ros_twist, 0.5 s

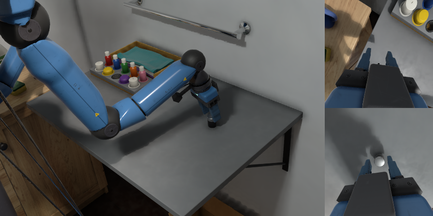R 543 -371 52, 23 -8 -97, -32 -95 0, 49. L 410 289 92, 36 8 -93, 22 -98 0, 46. Base. Camera -323 -1035 846, 57 59 -57, 65 -75 -12

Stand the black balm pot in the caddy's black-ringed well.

right_twist: {linear: {x: -0.001, y: 0.000, z: -0.031}, angular: {x: 0.00, y: 0.00, z: 0.00}}
right_gripper: {position: 0.049}
left_twist: {linear: {x: 0.000, y: 0.000, z: 0.000}, angular: {x: 0.00, y: 0.00, z: 0.00}}
left_gripper: {position: 0.046}
cmd_vel: {linear: {x: 0.000, y: 0.000}, angular: {z: 0.000}}
